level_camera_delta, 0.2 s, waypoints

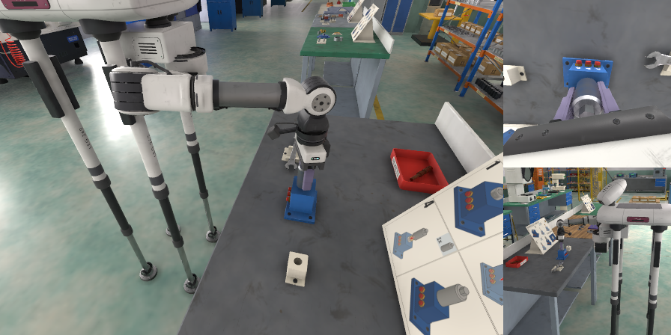R 127 424 493, 0 100 0, -4 0 100, 39. Base. Camera 520, -2 61 79, 100 3 0

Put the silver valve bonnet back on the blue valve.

R499500499500608500490 B500500500
